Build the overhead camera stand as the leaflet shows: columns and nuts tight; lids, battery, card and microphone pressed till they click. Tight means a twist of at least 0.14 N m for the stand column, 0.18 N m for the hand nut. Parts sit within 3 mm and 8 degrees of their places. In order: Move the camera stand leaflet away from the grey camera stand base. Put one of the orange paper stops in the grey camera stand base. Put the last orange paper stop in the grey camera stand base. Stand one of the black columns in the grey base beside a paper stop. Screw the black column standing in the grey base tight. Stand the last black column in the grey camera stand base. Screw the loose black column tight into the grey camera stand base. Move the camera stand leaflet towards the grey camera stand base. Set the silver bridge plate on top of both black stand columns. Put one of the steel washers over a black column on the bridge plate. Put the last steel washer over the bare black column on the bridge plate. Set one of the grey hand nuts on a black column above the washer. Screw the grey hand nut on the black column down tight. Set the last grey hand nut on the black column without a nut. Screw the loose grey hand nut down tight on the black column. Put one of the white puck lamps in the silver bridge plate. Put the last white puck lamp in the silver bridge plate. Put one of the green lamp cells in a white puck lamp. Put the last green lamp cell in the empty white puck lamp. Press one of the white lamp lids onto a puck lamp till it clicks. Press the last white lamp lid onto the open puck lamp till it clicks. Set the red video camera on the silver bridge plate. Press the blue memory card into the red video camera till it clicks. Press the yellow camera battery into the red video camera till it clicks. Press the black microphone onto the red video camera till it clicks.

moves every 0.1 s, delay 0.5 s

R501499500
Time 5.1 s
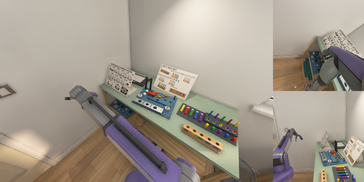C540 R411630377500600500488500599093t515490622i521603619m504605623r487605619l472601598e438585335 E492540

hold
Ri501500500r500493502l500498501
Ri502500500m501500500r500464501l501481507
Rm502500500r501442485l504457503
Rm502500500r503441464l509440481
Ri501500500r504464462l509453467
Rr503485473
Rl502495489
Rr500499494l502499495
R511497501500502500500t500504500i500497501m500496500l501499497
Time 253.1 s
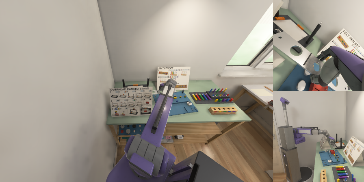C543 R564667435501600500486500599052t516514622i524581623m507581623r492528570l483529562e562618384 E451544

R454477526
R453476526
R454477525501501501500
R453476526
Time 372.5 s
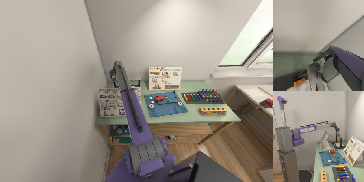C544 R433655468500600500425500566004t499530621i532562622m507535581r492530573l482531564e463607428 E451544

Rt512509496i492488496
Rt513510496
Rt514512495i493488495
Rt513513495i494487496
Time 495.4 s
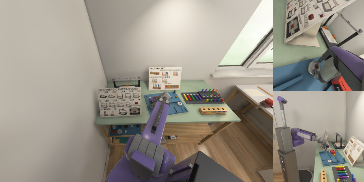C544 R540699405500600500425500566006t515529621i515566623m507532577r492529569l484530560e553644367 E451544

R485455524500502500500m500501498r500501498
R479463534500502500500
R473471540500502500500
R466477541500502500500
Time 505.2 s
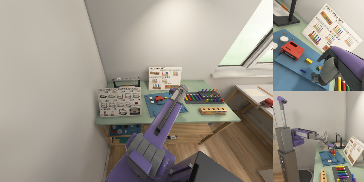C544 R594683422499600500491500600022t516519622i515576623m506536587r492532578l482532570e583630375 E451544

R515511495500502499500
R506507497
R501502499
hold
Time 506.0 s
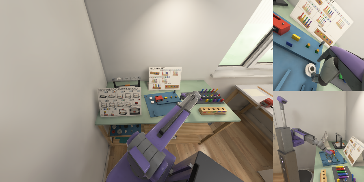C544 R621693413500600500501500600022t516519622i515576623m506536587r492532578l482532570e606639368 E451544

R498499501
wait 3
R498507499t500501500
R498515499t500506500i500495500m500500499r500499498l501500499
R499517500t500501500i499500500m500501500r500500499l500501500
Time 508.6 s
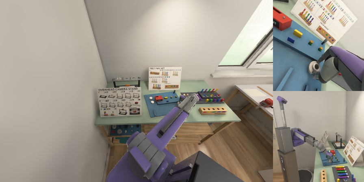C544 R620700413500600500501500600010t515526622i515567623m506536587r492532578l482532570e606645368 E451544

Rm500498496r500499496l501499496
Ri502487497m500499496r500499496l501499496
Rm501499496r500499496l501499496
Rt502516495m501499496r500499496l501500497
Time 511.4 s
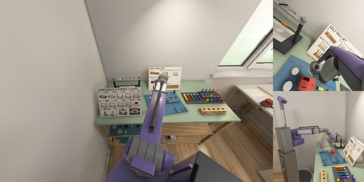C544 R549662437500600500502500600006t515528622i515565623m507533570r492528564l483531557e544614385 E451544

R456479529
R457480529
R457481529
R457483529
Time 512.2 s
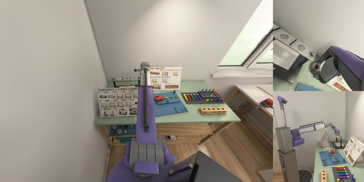C544 R512646459500600499502501600006t515528622i515565623m507533570r492528564l483531557e514600407 E451544

R496518502
R500512498
hold
R500499499
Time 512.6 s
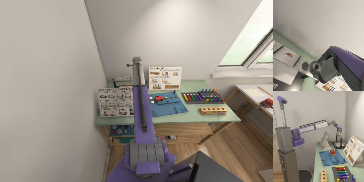C544 R495641471500600499502501600006t515528622i515565623m507533570r492528564l483531557e500595418 E451544

hold
hold
hold
hold
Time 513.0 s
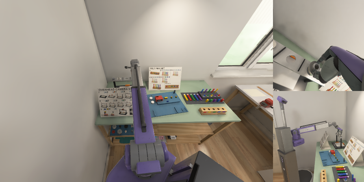C544 R492648473500600500502500600006t515528622i515565623m507533570r492528564l483531557e497601420 E451544

R501499499
R502499499
hold
hold
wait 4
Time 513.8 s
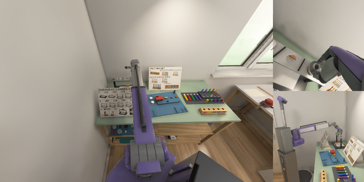C544 R492648473500600500502500600006t515528622i515565623m507533570r492528564l483531557e497602420 E451544

R500499498
R499500498
R499502498
R499504498
R500505498
R500505499
R500505500
R500505500
R500505499
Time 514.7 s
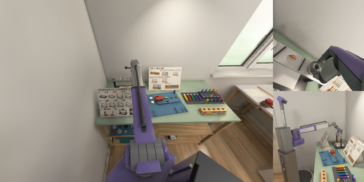C544 R492649473500600500502500600006t515528622i515565623m507533570r492528564l483531557e497602420 E451544

R500505499
R500505499
R500505499
R501503499
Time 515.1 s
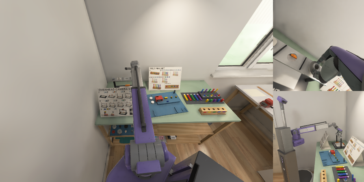C544 R492651473500600500502500600006t515528622i515566623m507533570r492528564l483531557e497604420 E451544

R501501499
hold
hold
Rt501507498i501493499r500500499
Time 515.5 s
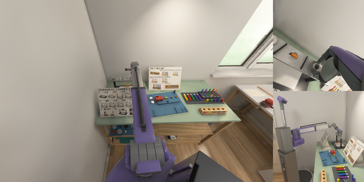C544 R492654473500600500502500600006t515528622i515566623m507533570r492528564l483531557e497606420 E451544

Rt500499500i500499500r500501500l499500500
Ri500501500r499500500l499500500
Rr499500500l501500500
Rt500499500i500501500r500499500l501500500
Ri500501500
Rt500495500i500505500m500500501l500500501
Rt500492500i500508500m500502505r500502505l500500506
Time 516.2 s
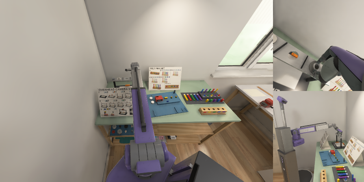C544 R492655473500600500502500600008t515527622i515566623m507533570r492529565l482531557e497607420 E451544

Rm500501510r500501506l501499507
Rt500497500m499502512r500501504l500501507
Rr499502505l500501504
Rm499502504r499502505l500501503
Rt500501500m500501503r500501503l500501502
Rm500501503r500501503l500501502
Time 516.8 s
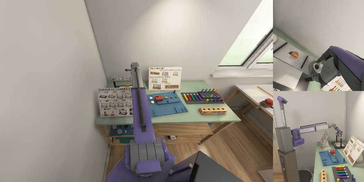C544 R492655473500600500502500600018t515520622i515573623m507534573r492529568l482530560e497607420 E451544

Rr500500503l500501505
hold
Rr500500501
hold
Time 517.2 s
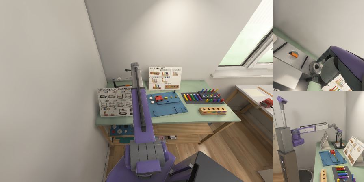C544 R492655473500600500502500600022t515519622i515576623m506535584r491531575l482531565e497607420 E451544

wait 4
R501492499
R504478498
R516472494
R534478488
R548492483
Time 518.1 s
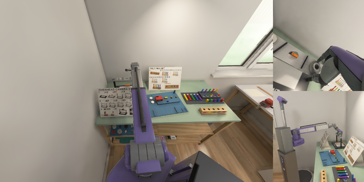C544 R492655473500600500502500600021t515520622i515576623m506536586r491531579l482532570e497607420 E451544

R553504482
R553512482
R553516482
R552516482
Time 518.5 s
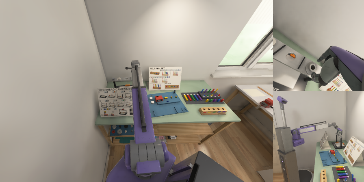C544 R494648472500600500502500600021t515520622i515576623m506536586r491531579l482532570e499602419 E451544

R552517482
R552518483
R552518483
R551517482
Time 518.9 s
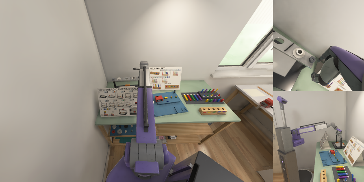C544 R515649465500600500502500600021t515520622i515576623m506536586r491531579l482532570e517602412 E451544

R551517482
R551517483
R551518483
R552518482
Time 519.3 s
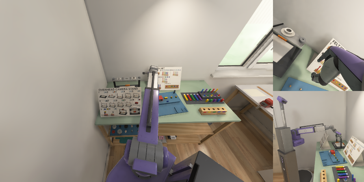C544 R536656458500600500502500600021t515520622i515576623m506536586r491531579l482532570e535608405 E451544

R551517482
R550517483
R551518483
R551521483
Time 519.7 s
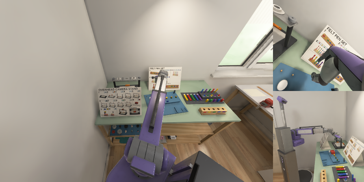C544 R557664451499600500501500600021t515520622i515576623m506536586r491531579l482532570e552615399 E451544

R549522483
R542526485
R531530489
R518530493
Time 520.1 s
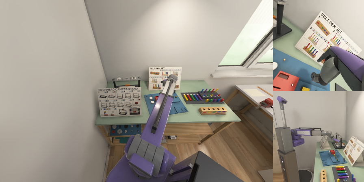C544 R578671444499600500501500600021t515520622i515576623m506536586r491531579l482532570e570621394 E451544

R507525497
R501517499
hold
R499501499
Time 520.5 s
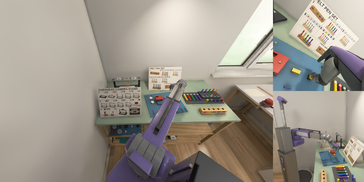C544 R598681437499600500501500600021t515520622i515576623m506536586r491531579l482532570e587629389 E451544

hold
hold
hold
hold
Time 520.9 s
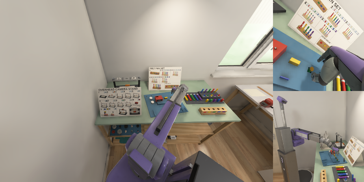C544 R603692436499600500501500600021t515520622i515576623m506536586r491531579l482532570e592638388 E451544

R498499500
hold
R498499500
hold
R499499500
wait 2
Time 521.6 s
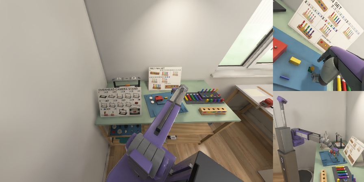C544 R603692436500600500502500600021t515520622i515576623m506536586r491531579l482532570e591639388 E451544

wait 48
R499507499i500495499
R499514499t500504500
R499516500i500496500
R499514500t500504500
R499509499t500503500i500499500r500500499
Rt501510498i501492499m500499497r500499496l501500498
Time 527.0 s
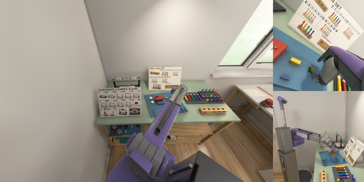C544 R603692436500600500502500600021t515520622i515576623m506536586r491531579l482532570e591639388 E451544

Rt500501500i499500500m500500501r500500499l500501501
Ri499502500m500500501
Rr500500501
Rt500502501i500497500l500500501
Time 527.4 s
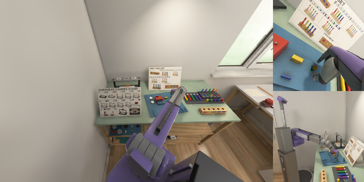C544 R603698436500600500502500600015t515523622i515570623m506536586r491531579l482532570e591644388 E451544

Rt500505500
Rt500505500i500496500
Rt500505500i501496500
Rt500504500i501495499
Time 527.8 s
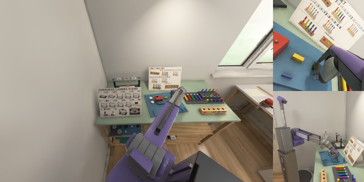C544 R603699435500600500502500600011t515527621i515568623m506536586r491531578l482532570e591645388 E451544

Rt500504500i501495499
Rt500505500i500498500
Rt500503499i499502501r500500499
Rt501507497i500497499m500499497r500499497l501500498
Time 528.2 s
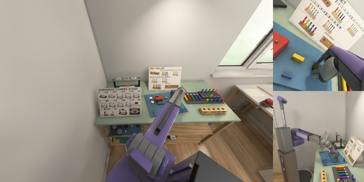C544 R603699435500600500502500600006t515530622i515566623m506536587r491531578l482532570e591645388 E451544

Rt501510496i501491498m500498496r500499496l502499496
Ri502490498m500498496r500499496
Rm500498496r500499496l502499496
Ri502490498m500498496r500499496l501499496
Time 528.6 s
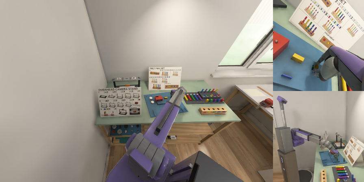C544 R603699435500600500502500600001t515533622i516562622m506536587r491531578l482532570e591645388 E451544

Rt501511497i501488497m501499496r500499496l501499496
Ri501488497m501499496r500499496l501499496
R499497500t501512496m500499496r500499496l501500497
R499489500t501513496m500499496r500499496l500500498
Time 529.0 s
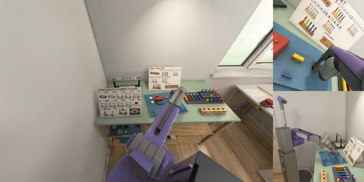C544 R603699435500600500502500600000t515536621i516563622m506534583r491530575l483531567e591645388 E451544

R498479500m500499496r500499496l500500498
R489468502
R478461504m500500497r500500496l500501499
R464462507
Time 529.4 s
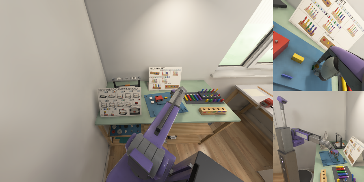C544 R603699435500600500502500600000t515535622i516562622m507533578r492529571l484530561e591645388 E451544

R456468508
R449473510m500501498r500501497l501500500
R446477511
R446480511
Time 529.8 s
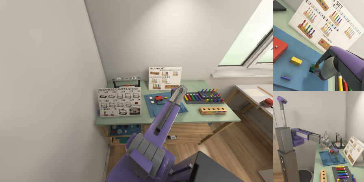C544 R602692436500600500502500600000t515535622i516562622m507531573r492528567l483530558e590638388 E451544

R446482511
R445482511
R445482511
R446482510
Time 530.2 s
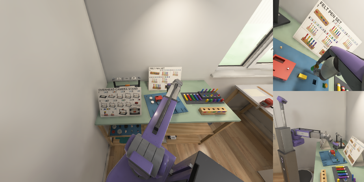C544 R585678439500600500502500600000t515535622i516562622m507532571r492528565l483531557e575627390 E451544

R446482511
R445482511
R445482511
R445482510
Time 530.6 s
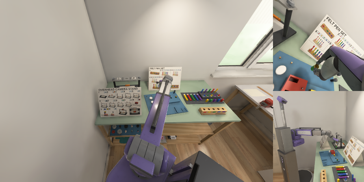C544 R563670444500600500502500600000t515535622i516562622m507533570r492529564l483531556e556620393 E451544

R445483510
R446482511
R446482511
R446482511
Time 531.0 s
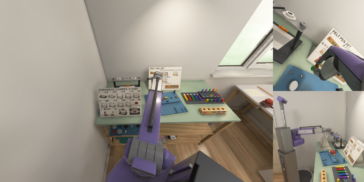C544 R541663449500600500502500600000t515535622i516562622m507533570r492529564l483531556e538614397 E451544

R446482511
R445482511
R446483510
R446482510
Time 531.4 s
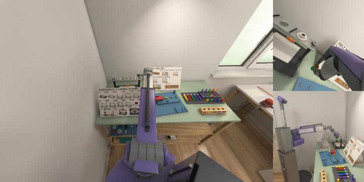C544 R518656453500600500502500600000t515535622i516562622m507533570r492529564l483531556e519608401 E451544

R446482510
R445482511
R446483511
R445485511
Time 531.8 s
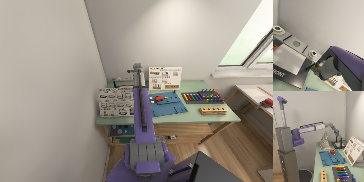C544 R496649458500600500502500600000t515535622i516562622m507533570r492529564l483531556e501602406 E451544

R447489510
R454500509
R466512506
R481519503
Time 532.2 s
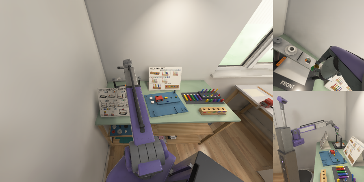C544 R474642463500600500502500600000t515535622i516562622m507533570r492529564l483531556e482596411 E451544

R494519500
R501511499
hold
R501499499
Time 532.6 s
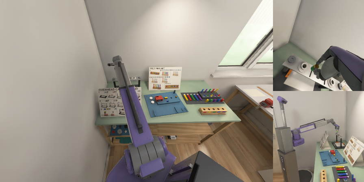C544 R453638467501600500502500600000t515535622i516562622m507533570r492529564l483531556e463593416 E451544

hold
hold
hold
hold
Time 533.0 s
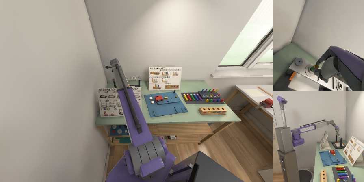C544 R448646468500600500502500600000t515535622i516562622m507533570r492529564l483531556e459599417 E451544

R502499499t503513495
hold
hold
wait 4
R501499500501500500500
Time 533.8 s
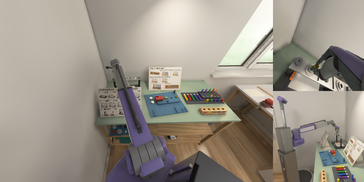C544 R448646468500600500502500600000t516535622i516562622m507533570r492529564l483531556e460599417 E451544

R501500500504500499500
R502502500504500499500t501512495i502489497
R501504500
R501505500501500500500
R500505500
R501506499
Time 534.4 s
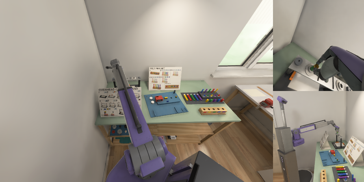C544 R448646468500600500502500600000t516535622i516562622m507533570r492529564l483531556e460599417 E451544

R501499500
hold
hold
hold
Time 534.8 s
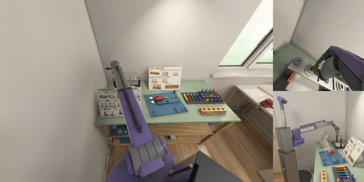C544 R448647469501600504502496600000t516536622i516562622m507533570r492529564l483531556e460601415 E451544

hold
hold
hold
hold
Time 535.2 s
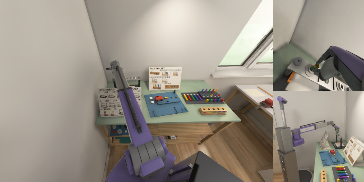C544 R448647469501600504502496600000t516536622i516562622m507533570r492529564l483531556e460602415 E451544

hold
R500498499502500499500
R500498498504500498500
R500499497506500497500
R501500498507500497500
R501501499506500498500
R501502499
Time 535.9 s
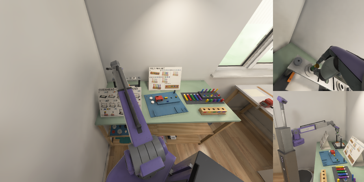C544 R448647469501600504502496600000t516536621i516562622m507533570r492529564l483531556e460602415 E451544

R500504499
R500504499
R500505500
R501499500t500511497
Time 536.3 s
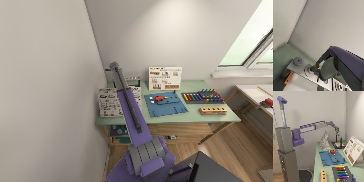C544 R449647469505599512501488599000t516536621i516562622m507533570r492529564l483531556e458603412 E451544

hold
hold
hold
hold
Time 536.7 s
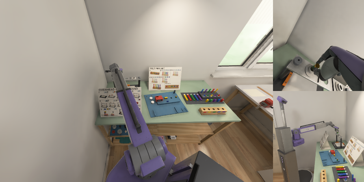C544 R448648469505599515501485599000t516536621i516562622m507533570r492529564l483531556e458605411 E451544

hold
hold
hold
hold
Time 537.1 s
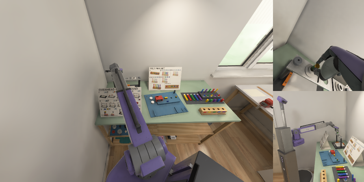C544 R449648469505599514501486599000t515536622i516562622m507533570r492529564l483531556e458605411 E451544

R500498499
Rt502511496i501487497
R501498500497500501500
R501498501494500502500
R501498501493500503500t502513495i502489497
R501498500493500504500
R502499500493500504500
R502498500493500504500
